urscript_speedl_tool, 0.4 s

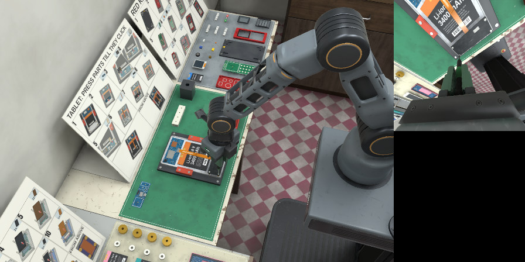R 52 1011 670, 0 100 -1, 73 1 69, 13. Base. Camera 1121, -1 80 60, 100 1 0

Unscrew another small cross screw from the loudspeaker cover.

speedl(in_tool([0.000, 0.001, 0.000, -0.01, -0.02, -2.18]), a=5)
rq_move(236)
set_base([0.000, 0.000, 0.000])
